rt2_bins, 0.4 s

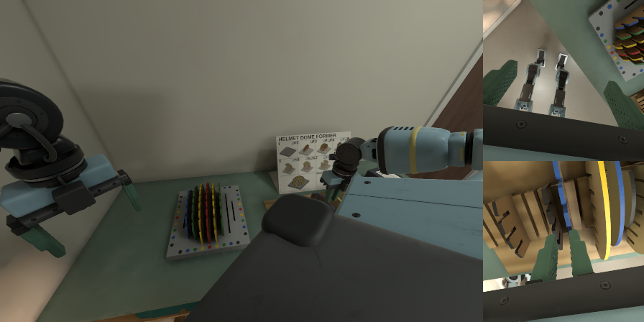R 141 -611 162, 0 0 -100, -63 -78 0, 16. L 431 -31 358, 0 0 -100, 0 -100 0, 110. Base. Head -49 34. Camera 116 -66 624, 54 -62 -56, -75 -66 0

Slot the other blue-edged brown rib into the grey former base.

0 123 124 121 128 128 128 217 128 128 128 128 128 128 0 128 128 128 128 128
